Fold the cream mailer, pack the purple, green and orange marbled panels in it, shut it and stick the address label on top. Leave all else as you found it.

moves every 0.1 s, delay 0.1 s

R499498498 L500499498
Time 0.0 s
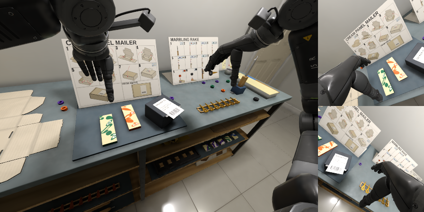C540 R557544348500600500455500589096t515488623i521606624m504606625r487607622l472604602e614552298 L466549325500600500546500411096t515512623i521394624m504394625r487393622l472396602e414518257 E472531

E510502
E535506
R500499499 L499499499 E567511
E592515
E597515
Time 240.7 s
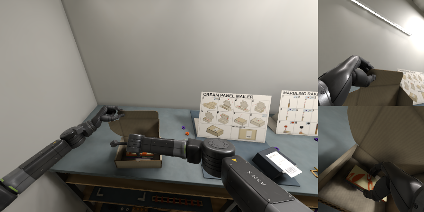C535 R472652355500600500500500600045t515516624i523576625m506576625r490543556l478542550e548590305 L454597367590529532506565424000t518458624i525443626m505450623r490457556l478459551e382600263 E500535

L502510492520500500500t499464478i493526487m500512493
L502512493520500500500
L502514494520500500500t498465479i493528486
L502516495520500501500
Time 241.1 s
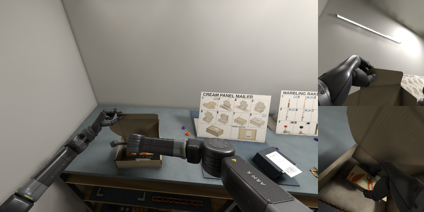C535 R472652355500600500500500600045t515516624i523576625m506576625r490543556l478542550e548591306 L454598365590518539507583445000t520456623i525441627m505450624r490457556l478459551e391612261 E500535

L502518496520500501500t497467480i493529485
L502519498520500501500t496468481m500514492
L502520499520500501500
L502518500519500501500
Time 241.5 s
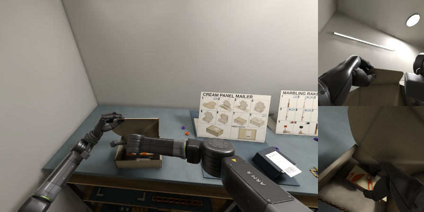C535 R472652355500600500500500600045t515516624i523576625m506576625r490543556l478542550e547591306 L453602363590507543507595470000t519455623i525442626m506446625r490457556l478459551e400620262 E500535

L502518500519500500500t495468481i493527486m498517490
L502517501519501500500
L502517502519501501500i493525488
L501516504519501501500m499520488
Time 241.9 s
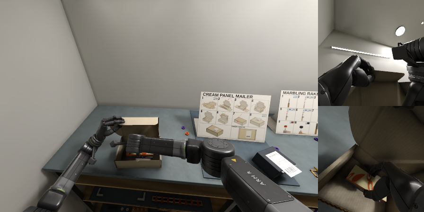C535 R472652355500600500500500600045t515516624i523576625m506576625r490543556l478542550e547591305 L453607363590495543507600497000t516456623i524445626m505444626r490457556l478459551e409622268 E500535

L501515504518501501500
L502510503511501501500i494522488
hold
L501503499
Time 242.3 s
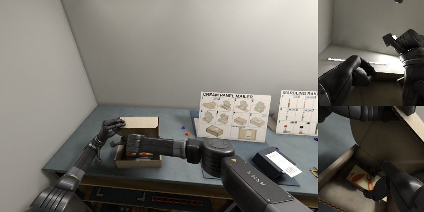C535 R472652354500600500500500600045t515515624i523576625m506576625r490543556l478542550e547590305 L453611364590486542507598517000t514457624i524447625m507444626r490457556l478459551e417618279 E500535

L501502499500501501500
hold
hold
hold
